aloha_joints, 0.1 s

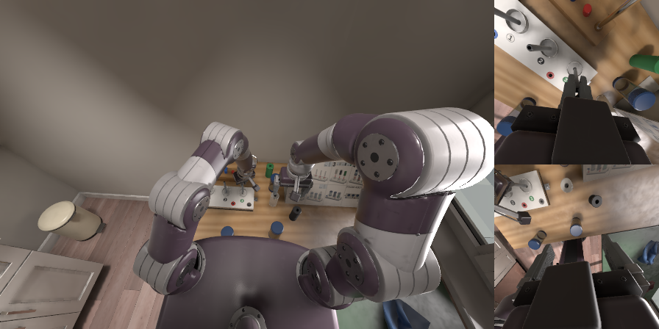R joints -12 2 17 127 0 33 12, 325 -131 361, 0 0 -100, 0 -100 0, 94. L joints -23 41 33 85 -37 16 88, 468 59 164, 19 11 -98, 50 -87 0, 10. Torso joints 872. Base. Camera 16 4 939, 59 4 -81, 7 -100 0
[-0.396, 0.722, 0.575, 1.482, -0.651, 0.284, 1.538, 0.11, -0.216, 0.043, 0.290, 2.224, 0.000, 0.584, 0.217, 1.00, 0.872, 0.000, 0.000, 0.000]

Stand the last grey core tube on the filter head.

[-0.396, 0.722, 0.583, 1.479, -0.661, 0.280, 1.548, 0.00, -0.216, 0.043, 0.290, 2.224, 0.000, 0.584, 0.217, 1.00, 0.872, 0.000, 0.000, 0.000]
